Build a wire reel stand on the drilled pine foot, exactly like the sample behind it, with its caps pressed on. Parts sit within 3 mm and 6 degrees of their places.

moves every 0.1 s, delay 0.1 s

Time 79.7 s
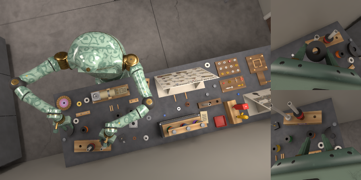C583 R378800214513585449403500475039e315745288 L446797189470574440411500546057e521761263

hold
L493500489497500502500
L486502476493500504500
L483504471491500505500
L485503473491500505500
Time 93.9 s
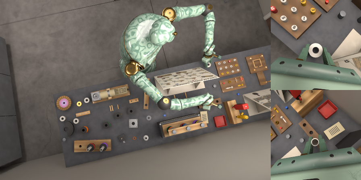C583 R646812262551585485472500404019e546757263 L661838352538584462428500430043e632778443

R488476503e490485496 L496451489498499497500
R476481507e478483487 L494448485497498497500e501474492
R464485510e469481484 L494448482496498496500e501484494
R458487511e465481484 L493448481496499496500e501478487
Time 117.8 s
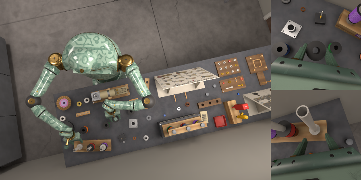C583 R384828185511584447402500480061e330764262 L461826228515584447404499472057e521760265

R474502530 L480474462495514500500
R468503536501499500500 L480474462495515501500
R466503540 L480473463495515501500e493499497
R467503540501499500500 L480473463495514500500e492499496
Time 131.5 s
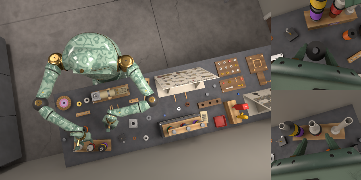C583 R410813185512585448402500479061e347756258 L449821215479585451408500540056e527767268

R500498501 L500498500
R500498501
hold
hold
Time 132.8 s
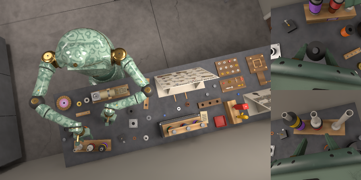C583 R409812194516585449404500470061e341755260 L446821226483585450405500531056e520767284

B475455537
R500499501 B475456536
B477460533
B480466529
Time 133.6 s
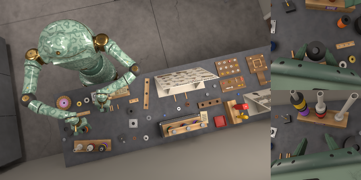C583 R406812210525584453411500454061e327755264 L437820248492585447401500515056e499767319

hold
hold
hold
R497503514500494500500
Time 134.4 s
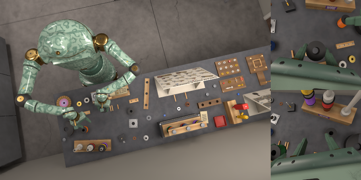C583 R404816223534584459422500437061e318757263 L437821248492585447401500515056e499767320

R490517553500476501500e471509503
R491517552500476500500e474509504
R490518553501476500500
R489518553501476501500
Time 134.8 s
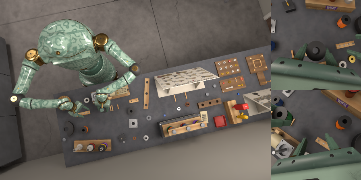C583 R400824245546584472449499414061e305761264 L437821248492585447401500515056e499767320

R490517552500476501500
R492514545500479500500
R493511535501484500500
R495507520501491500500
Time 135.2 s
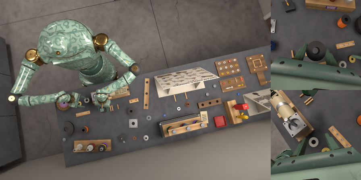C583 R396830265552584488479499402061e297766266 L437821248492585447401500515056e499767320

R498503509501496500500
hold
R500500502
hold
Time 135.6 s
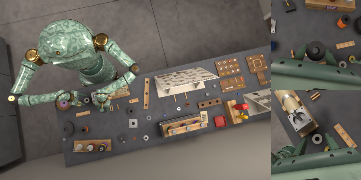C583 R395831269553585492485500401061e296768266 L437821248492585447401500515056e498767320

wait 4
R500500500
hold
hold
hold
R503514500
R505528499499499500500
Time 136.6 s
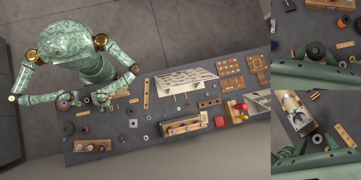C583 R395832269553585492485500401061e296768266 L437821248492585447401500515056e498767320

R504530499
R501525500500500500500
R500516500
R500508501
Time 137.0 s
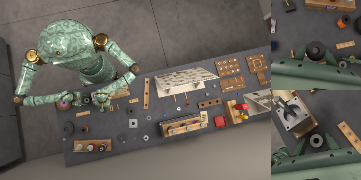C583 R396844269553585492486500401061e299776265 L437821248492585447401500515056e498767320

R500503501
hold
hold
R499499500500500500460
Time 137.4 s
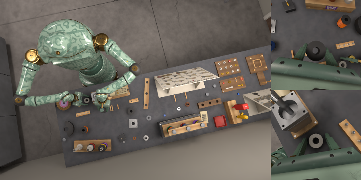C583 R396846269553585492486500401061e299778266 L437821248492585447401500515056e498767320

R500499500500500500460
R500499500500500500460
R500500501500500500490
R500500501500500500490
R500499501500500500490
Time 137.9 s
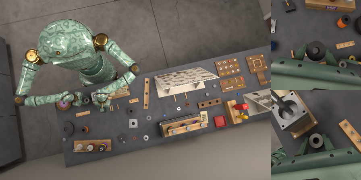C583 R396846269553585492486500401043e299778266 L437821248492585447401500515056e498767320

hold
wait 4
R499491501
R499482501
R499477501
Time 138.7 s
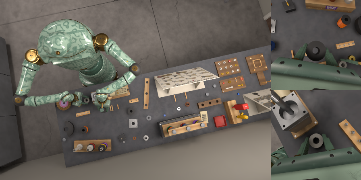C583 R396845269553585492486500401043e299777266 L437821248492585447401500515056e498767320

R498476500
R489475498
R479476496
R469484493
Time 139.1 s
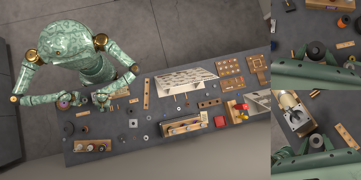C583 R394834268553585492485500401043e295770266 L437821248492585447401500515056e498767320

R464494492
R468499493
R475500494
R486500497
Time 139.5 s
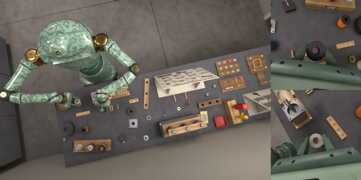C583 R380830265553584492486500401043e281768273 L437821248492585447401500515056e499767320

hold
hold
hold
hold
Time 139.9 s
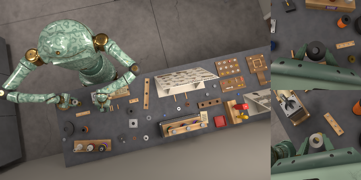C583 R377830264553585492486500401043e278768275 L437821248492585447401500515056e499767320

B502498500
B505494500
B509490500
B513487500
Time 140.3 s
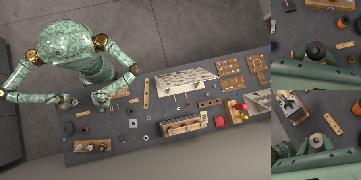C583 R376830263552585492486500401043e277768274 L436820247492585447401500515056e498767319

B516484500
B519481500
B521478500
B522477500
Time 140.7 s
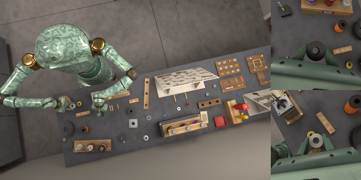C583 R371830254553585492486500401043e272768266 L431821239492585447401500515056e493767310

B523477500
B524476500
B523477500
B521479500
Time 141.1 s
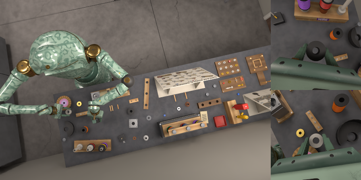C583 R364830242553585492486500401043e265768253 L424821226492585447401500515056e485767298

B519480500
B516483500
B513487500
B510490500
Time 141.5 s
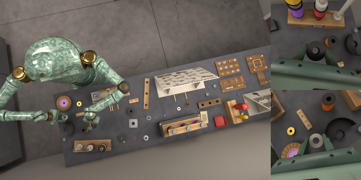C583 R357830232553585492486500401043e258768243 L417821216492585447401500515056e479767288

B506494500
hold
hold
L494493495498501500500
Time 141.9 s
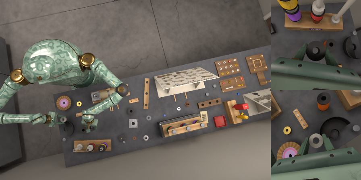C583 R355830228553585492486500401043e256768240 L415821212492585448401500515056e477767284

L486487486497501501500
L480482479496501501500
L477478476495502501500
L475476474495502501500
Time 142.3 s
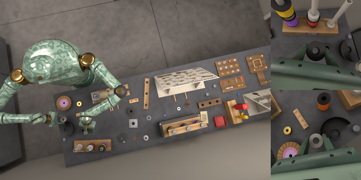C583 R355830228553585492486500401043e256768240 L410816207491583445401500516056e473765280

L474475473494502501500
L474476474494502501500
L476476475494502501500
L479480478495502501500
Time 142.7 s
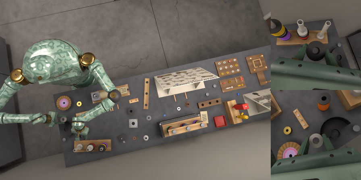C583 R355830228553585492486500401043e256768240 L400806195488578439402500519056e463762272

L483484483496501501500
L490489489
L495493495498500500500
L498496498
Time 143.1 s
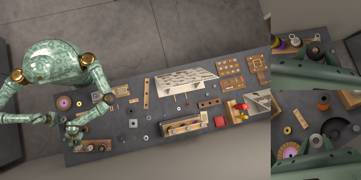C583 R355830228553585492486500401043e256768240 L393800187486575436402500521056e456761268

hold
hold
L499499501
hold
hold
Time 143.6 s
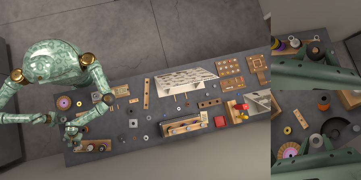C583 R355830228553585492486500401043e256768240 L392799186486575435402500521056e455760267

hold
hold
hold
L501499501
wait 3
L497501488496500501500
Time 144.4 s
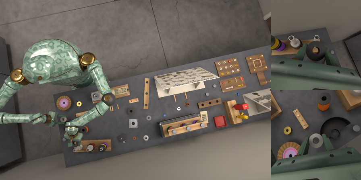C583 R355830228553585492486500401043e256768240 L392799186486575435402500521056e455760267

L495503475492501502500
L494503470490501503500
L494503472490500503500
L496503483
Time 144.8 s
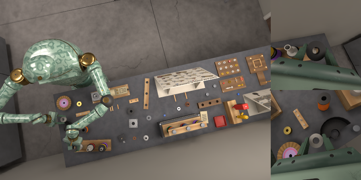C583 R355830228553585492486500401043e256768240 L391801176484567427402500521056e452765265

L499504494
L499502498499500500500
L499501498500500500500
L500501498505500499500
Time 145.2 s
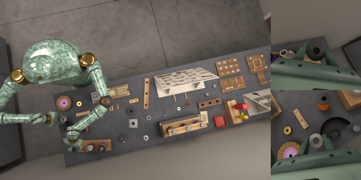C583 R355830228553585492486500401043e256768240 L390802172484564425402500521056e450768264

L500503499510500497500
L500503500513500496500
L500503500514500496500
L499503500513500497500
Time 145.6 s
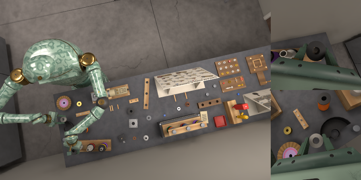C583 R355830228553585492486500401043e256768240 L390804171486576436402500521056e445766262

L499504501512500497500
L500502501507500498500
hold
hold
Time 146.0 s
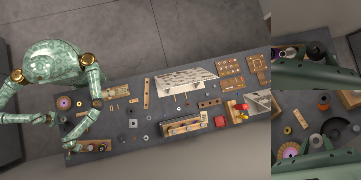C583 R355830228553585492486500401043e256768240 L390806171488585448402500521056e437764259

L500510502
L499523503e503509500
L499534502e503514500
L500540501
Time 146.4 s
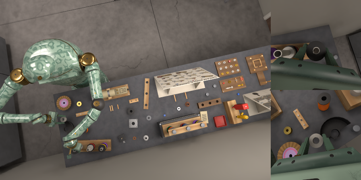C583 R355830228553585492486500401043e256768240 L389813172489584448402500521056e437766259

L500541501
L500535501
L500524501
L500512501
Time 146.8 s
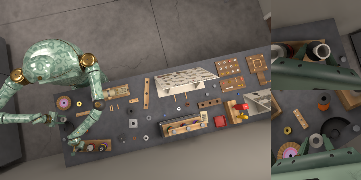C583 R355830228553585492486500401043e256768240 L390830172489585448402500521056e437776259

L500504501
hold
hold
L500499501500500500518
hold
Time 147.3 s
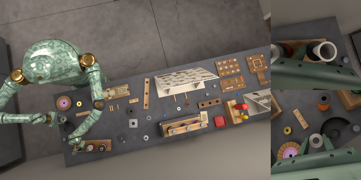C583 R355830228553585492486500401043e256768240 L390832172489584448402500521056e437778259

hold
hold
L500498502
L501494508
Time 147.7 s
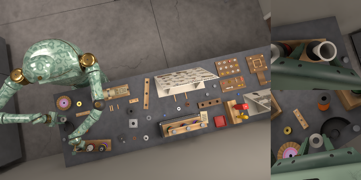C583 R355830228553585492486500401043e256768240 L390832172489584448402500521074e437778259

L504488516
L507479527
R501498499500501500500 L509472533501499500500e531476511
R506493491499505499500 L512470525501498500500
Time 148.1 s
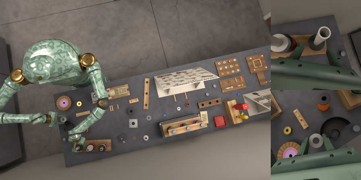C583 R355830228553585492485500401043e256768240 L391825181489584447402500521074e445774261

R512486481499511498500 L516474516501496500500
R517480470498516497500 L527485517501493500500
R521476464497519497500 L540496523501489500500
R523474462497521497500 L547502527501487500500
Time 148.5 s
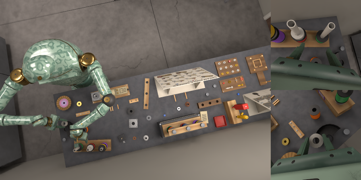C583 R361824218553583481468499405043e261766237 L400816189493584447401500513074e455765267

R523473461497521496500 L548506528501487500500
R522473461497521496500 L547508528501487500500
R521474462497521496500 L547507528501487499500
R521473461497521496500 L547507529501486499500
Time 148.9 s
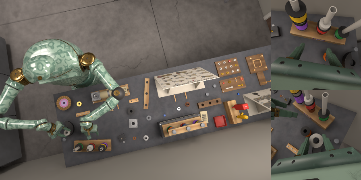C583 R371813201548579462440499420043e273760232 L421819202503584446400499493074e470765278

R520474463497521496500 L547508529501486500500
R517478469497518497500e532484496 L547508528501487500500e525500532
R514483476497514498500 L547508528501487500500e523499534
R508488484498509498500 L546507528500487500500
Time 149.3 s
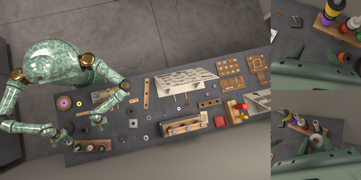C583 R380803186539576447420500440043e287754230 L441822215513585448403499474074e482765291

R504493492499505499500 L546507529500487499500
R501497497 L546507529501487499500
R500499499500501500500 L546507528501486500500
L546507528501486500500
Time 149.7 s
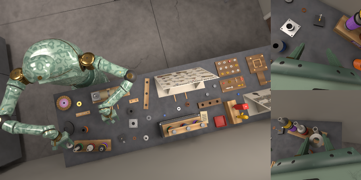C583 R382801183536574444416500446043e292752229 L461825228523585452410499455074e491767308

L546507529500487499500
R500499500 L546507529500487500500
L544507528501487500500
L538506523501489499500
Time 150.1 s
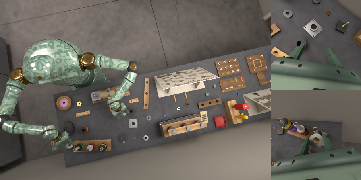C583 R382801182536574444416500446043e292752229 L480828241532585458421499438074e495770325

L529504518500492499500
L516502511500495500500
L506500505
L502500501
